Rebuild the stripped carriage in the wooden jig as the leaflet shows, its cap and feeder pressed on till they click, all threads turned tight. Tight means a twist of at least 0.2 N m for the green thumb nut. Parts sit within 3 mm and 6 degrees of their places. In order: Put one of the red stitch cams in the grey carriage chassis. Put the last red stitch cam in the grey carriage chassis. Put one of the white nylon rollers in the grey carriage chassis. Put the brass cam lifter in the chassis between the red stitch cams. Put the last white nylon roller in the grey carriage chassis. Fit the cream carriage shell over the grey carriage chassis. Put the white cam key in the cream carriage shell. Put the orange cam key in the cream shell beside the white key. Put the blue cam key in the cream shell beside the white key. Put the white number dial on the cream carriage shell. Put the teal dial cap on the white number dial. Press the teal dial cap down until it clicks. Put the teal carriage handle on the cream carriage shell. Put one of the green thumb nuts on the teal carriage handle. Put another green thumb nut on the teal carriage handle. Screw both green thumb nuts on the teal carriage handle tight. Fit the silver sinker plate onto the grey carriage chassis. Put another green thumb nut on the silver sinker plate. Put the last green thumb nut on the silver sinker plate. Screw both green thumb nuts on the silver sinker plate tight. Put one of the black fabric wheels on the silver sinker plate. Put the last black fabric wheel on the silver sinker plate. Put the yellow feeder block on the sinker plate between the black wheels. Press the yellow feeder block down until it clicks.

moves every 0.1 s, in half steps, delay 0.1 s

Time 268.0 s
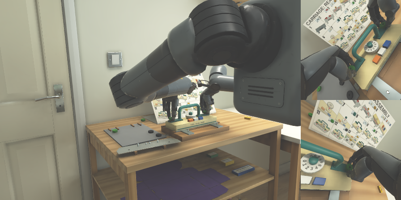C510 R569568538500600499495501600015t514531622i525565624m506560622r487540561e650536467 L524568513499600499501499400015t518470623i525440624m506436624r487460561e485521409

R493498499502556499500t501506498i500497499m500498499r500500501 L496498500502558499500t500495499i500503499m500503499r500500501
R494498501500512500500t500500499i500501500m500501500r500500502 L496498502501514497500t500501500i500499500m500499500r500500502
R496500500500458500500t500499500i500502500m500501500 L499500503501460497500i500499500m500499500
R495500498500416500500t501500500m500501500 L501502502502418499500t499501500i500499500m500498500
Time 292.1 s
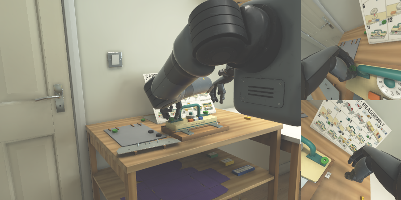C510 R587556548500600500458500591029t516524624i526569625m506569624r487540567e666522468 L523567513500600500595500467020t516473624i525437625m506436625r487460566e508525422

R499500498 Lt503478493i499511496m500510495r500500497
Lt503474491i499513496m500512495
L500502500t503472489i499514495m500513494r500500497
Lt504472489i499515495r500500497
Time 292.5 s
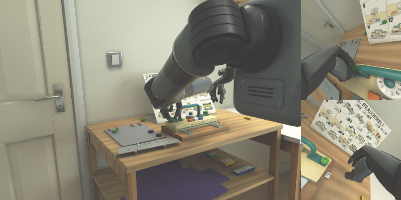C510 R587556548500600500458500591029t516524624i526569625m506569624r487540567e666522468 L523567513500600500595500468016t516470623i525438624m506437624r487460564e508525422

L500504500500502500500r500500497
L499504498500516500500m500514494r500500497
L499506498498532501500t504475491m500513494r500500497
L499510498498540501500
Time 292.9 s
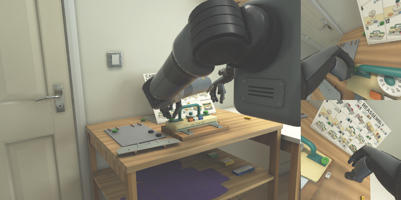C510 R587556548500600500458500591029t516524624i526569625m506569624r487540567e666522468 L523566513500600501592500460007t516464621i525441623m506438624r487460560e507525422

L499510498497544499500
L501510497497544499500t503479492m500513495r500499499
L501510497498544501500e460494478
L501512497498544501500t503478491i499512496m500513494r500499499e460492478
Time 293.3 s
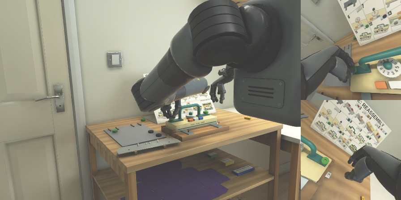C510 R587556548500600500458500591029t516524624i526569625m506569624r487540567e666522468 L523566513500600500575500434007t517464622i525442623m506438624r487459558e499526417

L501512497498544501500e462492479
L499512498497544499500t503480492i499510496m500512494r500499499
L499512498497542499500t503482493m500511495
L499512498498528501500t503483493i499509496r500499499
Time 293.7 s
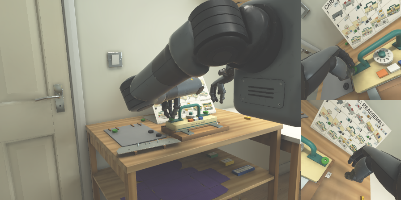C510 R587556547500600500458500591029t516524624i526569625m506569624r487540567e666522468 L523566513500600500550500414007t517464622i525442624m506439624r487458557e491524413

Lt502484494i499509497m500510496
Li499508497
hold
L501512497500504500500t501485494
L501512497500518500500
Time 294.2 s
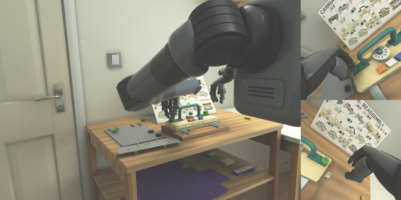C510 R587556547500600500458500591029t516524624i526569625m506569624r487540567e666522468 L523566513500600500543500410007t518464622i525442624m506439624r486457556e489524411

L502512499497534499500
L502512499497542499500
L501512497498544501500
L501512497498544501500
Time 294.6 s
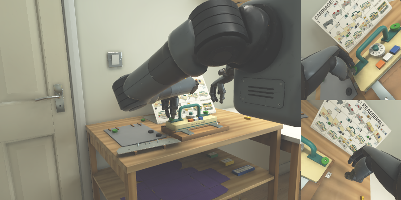C510 R587556547500600500458500591029t516524624i526569625m506569624r487540567e666522468 L523566513500600500525500403007t519464622i525441624m506439624r486457556e486523409

L502512499498544501500
L502512499500544500500
L501512497499544498500
L501512497497544499500
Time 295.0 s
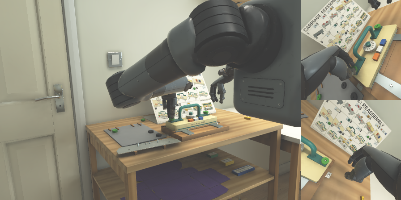C510 R586556547500600500458500591029t516524624i526569625m506569624r487540567e666522468 L523566513500600500497500400007t520464622i525441624m506440624r486457556e482520407

L502512499498544501500e490476503
L504512498500530500500e493480504
hold
hold
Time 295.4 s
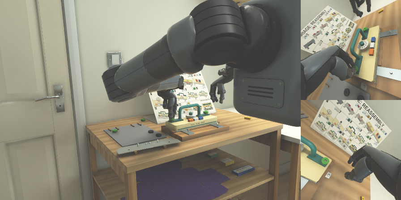C510 R586556548500600500458500591029t516524624i526569625m506569624r487540567e666522468 L522566513500600500468500405006t520464622i525441624m506441624r486457556e480516408

L505512497498504501500m500507496
Lt498490496i500505498m500504497r500501502
Lt497500500i500498500m500498499r500502506
L505514497498494501500t497508502i501493501m500493501
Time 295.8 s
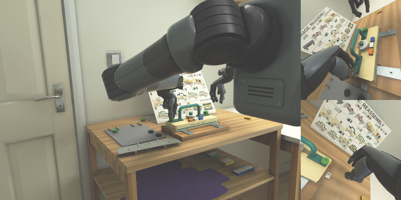C510 R586556548500600500458500591029t516524624i526569625m506569624r487540567e666522468 L523566513500600500465500406006t520464622i525441624m506441624r486458557e480515408

L505514497499460498500t496510502i501492501m500492501r500501506
L504514498499424498500t497512502i501491501r500500506
L502514499500404500500t499513502i500497500m500498500r500500504
L502514499500396500500t500513502r500500502
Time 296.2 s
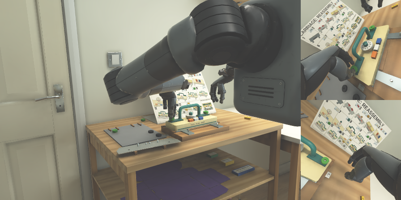C510 R587556547500600500458500591029t516524624i526569625m506569624r487540567e666522468 L523566513500600500493500400016t516466622i525433624m506433625r487460565e482519408

L501508502503394501500i500501500e558522540
L503500501503394501500t501499500e570510550
L501500502503396501500t501496500
L500500500503400501500t501495500i500501500m500502500
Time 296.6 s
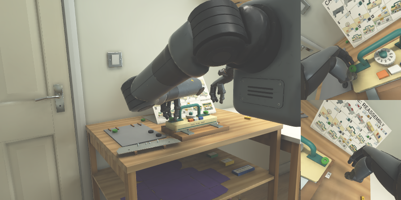C510 R587556548500600500458500591029t516524624i526569625m506569624r487540567e666522468 L523567513501600499566499425029t516478624i525433624m506433625r487460567e494525415

L500502500501430502500t500493500i500504500m500505500
L502500499499468503500m500505500
L500502500499490503500t500499500i500504500m500505500
Lt501498499i500499500m500501499
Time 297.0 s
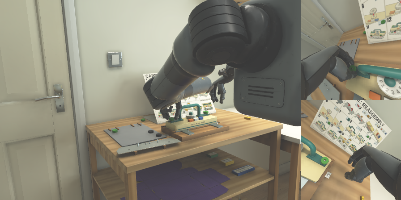C510 R587556548500600500458500591029t516524624i526569625m506569624r487540567e666522468 L523567513501600500594499466020t516473624i525435624m506436625r487460567e508525422

Lt501487497i500504499m500505498r500500499
Lt503474492i499509497m500510496r500500497
Lt504467487i499514495m500514493
Li499514495m500515493r500500497
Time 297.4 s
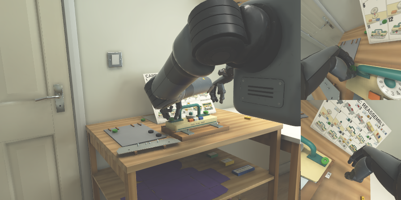C510 R587556548500600500458500591029t516524624i526569625m506569624r487540567e666522468 L523567513500600500595500467018t516471624i525437624m506437625r487460565e509525422

Li499515495m500516493r500500497
L497502499500512500500r500500497
L498504501500524500500r500500497
L498504501500530500500e464496487
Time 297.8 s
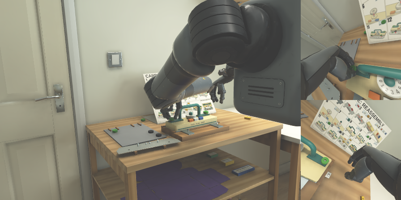C510 R587556548500600500458500591029t516524624i526569625m506569624r487540567e666522468 L523567513500600500593500464016t516469623i525437624m506437625r487459561e507525422

L498506501500532500500r500499497
L500512500497534499500t503479491i499508497m500512494
L500512500497534499500
L503512501500534500500r500499499
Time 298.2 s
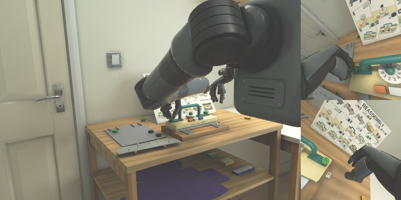C510 R587556547500600500458500591029t516524624i526569625m506569624r487540567e666522468 L523566513500600500583500444006t519463622i525441623m506440624r487459558e501525419

L503512501500534500500t500479491
L504512503497534499500t500480492m500510495r500499499
L504512503497534499500t499481492i499508497
L504514503498534501500
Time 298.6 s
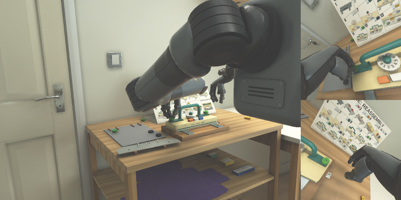C510 R586556547500600500458500591029t516524624i526569625m506569624r487540567e666522468 L522566512500600500567500426006t521463622i525440623m506440624r486458557e495525415

L504514503498534501500t498483493m500509495
L505514502497536499500e475488486
L505514502499534498500m500508495
L505514502499524498500
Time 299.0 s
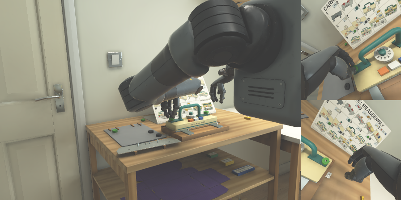C510 R586556547500600500458500591029t516524624i526569625m506569624r487540567e666522468 L522566513500600500548500412006t521463622i525440623m506441624r486457556e490524412

hold
hold
Lt498483493
Lt497488496i500505498m500505497r500501502
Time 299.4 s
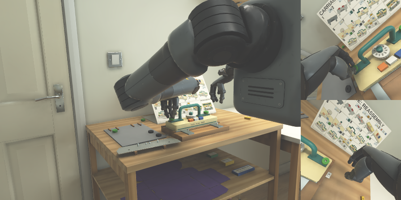C510 R586556547500600500458500591029t516524624i526569625m506569624r487540567e666522468 L522566513500600500539500408006t522463622i525439623m506441624r486457556e488523411

Lt496501499i500498500m500497499r500502506
Lt495511501i501492501m500491500r500501507
Lt495514502i501492501m500491501r500500507
L503512501t496515503i501492502r500501505
